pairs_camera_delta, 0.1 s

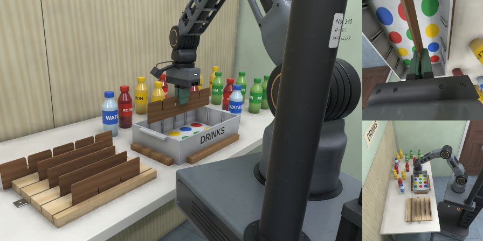R 3 -66 971, -4 95 32, -76 -24 60, 2. Base. Camera 388, 4 -94 -33

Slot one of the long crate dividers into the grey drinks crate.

position x=+0 y=+3 z=+1 rotation rx=+0.0 ry=-0.1 rz=+0.1 grip=-2
